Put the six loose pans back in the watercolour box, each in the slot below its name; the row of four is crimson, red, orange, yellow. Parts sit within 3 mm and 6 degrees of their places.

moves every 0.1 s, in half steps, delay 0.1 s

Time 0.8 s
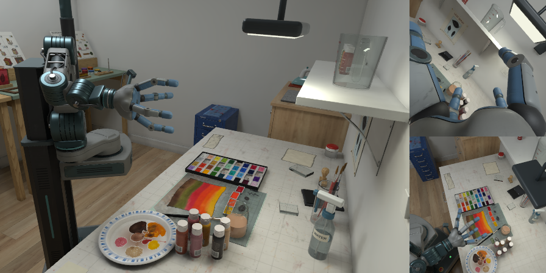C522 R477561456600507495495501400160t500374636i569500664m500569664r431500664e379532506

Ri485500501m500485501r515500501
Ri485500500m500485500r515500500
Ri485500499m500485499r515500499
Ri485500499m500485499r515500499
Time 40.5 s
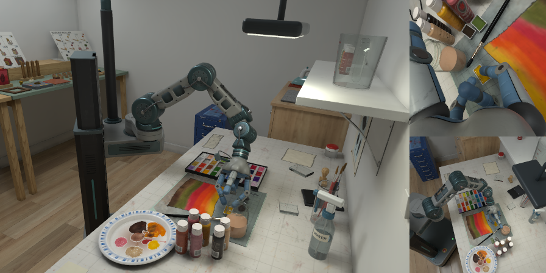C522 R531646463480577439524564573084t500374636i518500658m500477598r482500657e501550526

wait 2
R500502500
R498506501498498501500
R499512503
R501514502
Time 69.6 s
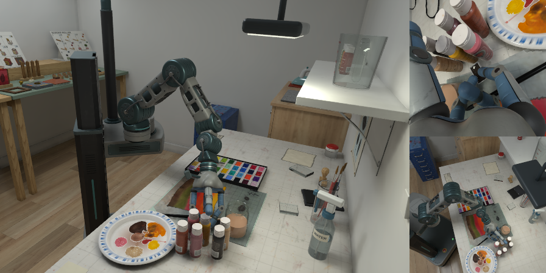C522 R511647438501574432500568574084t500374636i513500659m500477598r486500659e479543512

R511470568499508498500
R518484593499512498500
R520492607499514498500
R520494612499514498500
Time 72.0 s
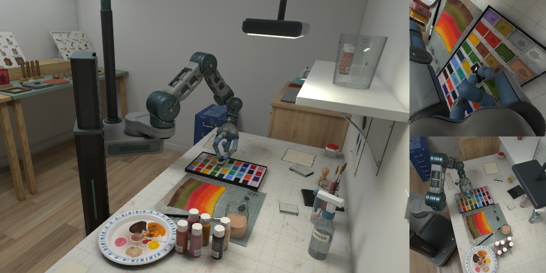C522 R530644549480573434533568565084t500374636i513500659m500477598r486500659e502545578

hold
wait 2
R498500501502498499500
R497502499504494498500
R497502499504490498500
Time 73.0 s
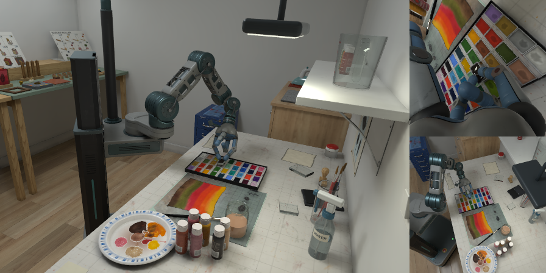C522 R530645549485575436530565569084t500374636i513500659m500477598r486500659e499544576

R500510500
R496506502
R495504502
R495502502
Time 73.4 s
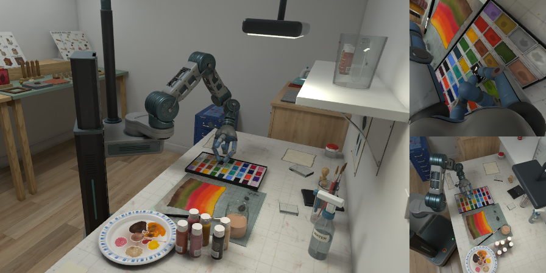C522 R529647549485575436530566569084t500374636i513500659m500477598r486500659e499545577

R496500502
R496502502
hold
R500504500
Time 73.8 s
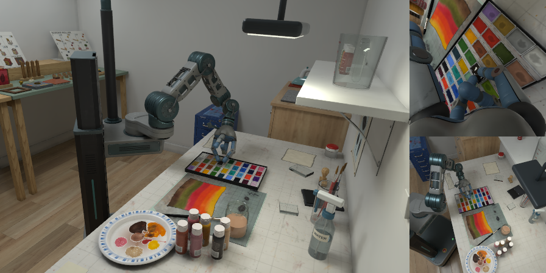C522 R529648550485575436530565569084t500374636i512500659m500477598r485500659e499545577

Ri499500498r504500497
Ri500500498r505500497
R500500500i501500499r506500497
Ri499500498r508500495
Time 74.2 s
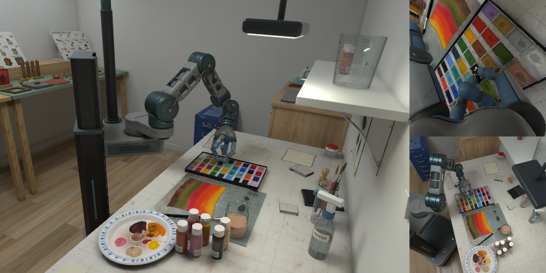C522 R529648549485575436530566569084t500374636i513500658m500477598r485500659e499545577

Ri497500498r510500495
Ri506500500r504500497
Rr502500498
Ri506500500r499500499
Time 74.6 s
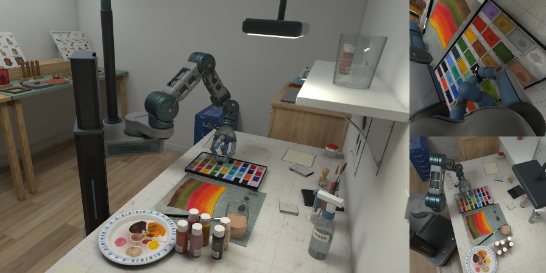C522 R529648549485575436530565569084t500374636i515500657m500477598r487500658e499545577

Ri502500500r496500500
Rr494500502
Ri498500500r496500502
Rr498500501
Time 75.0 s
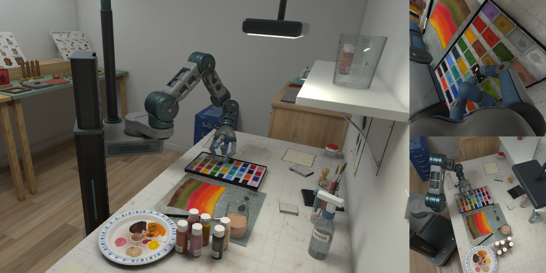C522 R529648549485575436530566569084t500374636i519500657m500477598r484500658e499545577

Ri499500500r500500499
hold
hold
R500488500
R500474500
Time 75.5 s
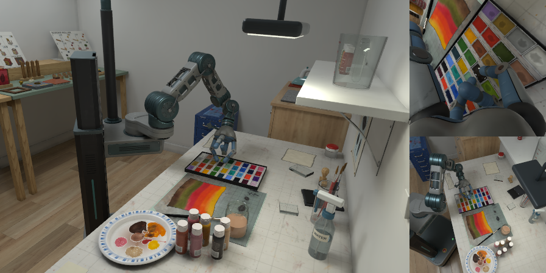C522 R529648549485575436530566569084t500374636i518500657m500477598r482500658e499545577

R498458501
R496446506
R491432513
R487424519
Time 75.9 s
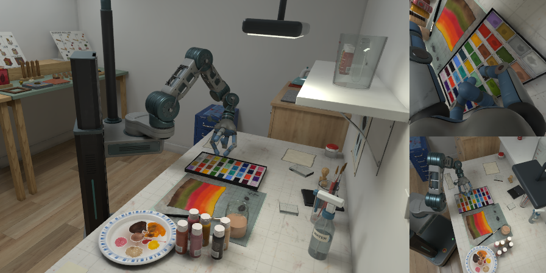C522 R528638550485575436530565570084t500374636i518500657m500477598r482500658e496540575

R480422524
R476426530
R475436531
R478448530
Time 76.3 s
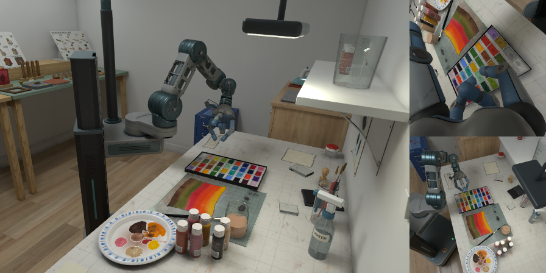C522 R523620557486576436530565570084t500374636i518500657m500477598r482500658e488531575

R482460523
R487470519
R491482513
R494490507
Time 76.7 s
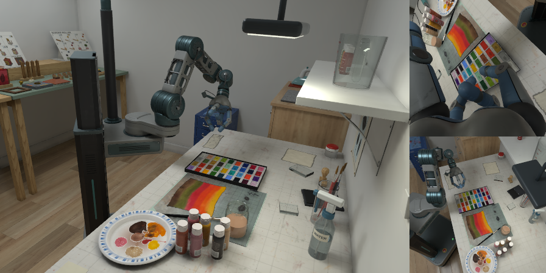C522 R521614561486575436530565570084t500374636i518500657m500477598r482500658e485529576

hold
hold
hold
hold
Rt500535519i540500501m500531543r460500501
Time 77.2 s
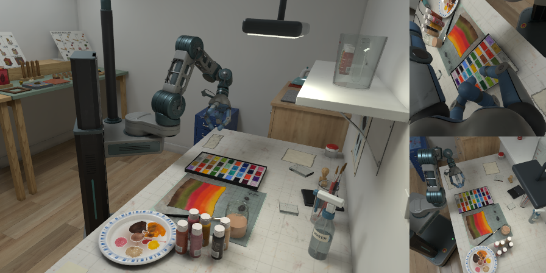C522 R520613561485575436530565569084t500374636i518500657m500477598r482500658e485529577

Rt500545522i556500502m500595561r443500502
Rt500523514i565500500m500609553r435500500
Rt500506505i547500497m500593523r453500497
Rt500499503m500547500
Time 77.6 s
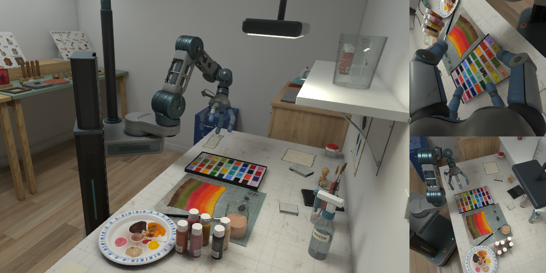C522 R520613561485575436530565569147t500406656i581500660m500572662r419500660e485529577

Rt500501502i513500497m500520496r487500497
Rm500509497
Rr498500499
hold
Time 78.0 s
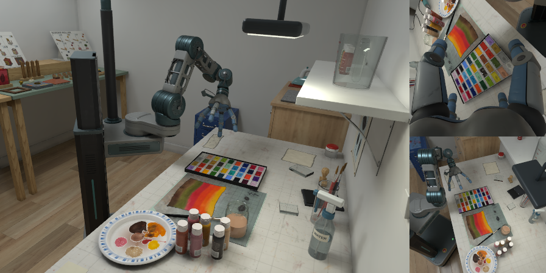C522 R520613561485575436530565569160t500407658i593500658m500592658r407500658e485529577

hold
hold
hold
hold
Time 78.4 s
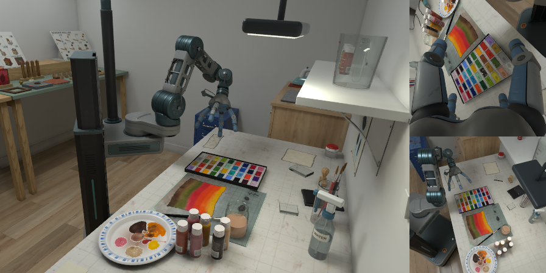C522 R520613561485575436530565569160t500407658i593500657m500593657r407500657e485529577

hold
hold
hold
hold
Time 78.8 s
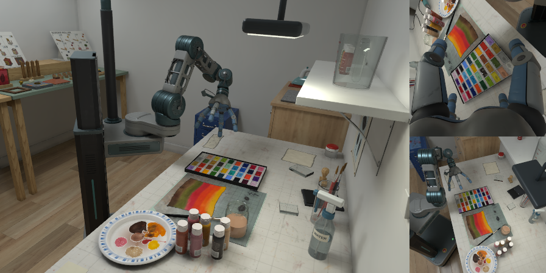C522 R520613561485575436530565569160t500407658i593500657m500593657r407500657e485529577

done
